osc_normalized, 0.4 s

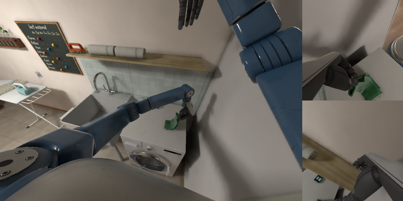R 828 101 816, 0 0 -100, 100 0 0, 136, tips 21 -16 175, 30 148 177, 6 149 178, -18 150 173, -40 147 146. L 765 -19 160, -3 43 -90, -8 90 43, 0, tips 23 -56 178, 31 -76 180, 5 -70 178, -18 -70 173, -39 -73 155. Camera 141 29 869, 70 26 -67, 34 -94 0

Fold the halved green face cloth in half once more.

[0.001, -0.002, 0.000, 0.000, 0.000, 0.000, -1.00, 0.000, 0.000, 0.000, 0.000, 0.000, 0.000, 0.000, 0.000, 0.000, 0.000, 0.000, 0.000, 0.000, 0.000, 0.000, -0.022, -0.019, 0.168, -0.277, -0.013, -0.002, 0.99, 0.000, 0.000, 0.000, 0.000, 0.000, 0.000, 0.000, 0.000, 0.000, 0.000, 0.000, 0.000, 0.000, 0.000, 0.000]
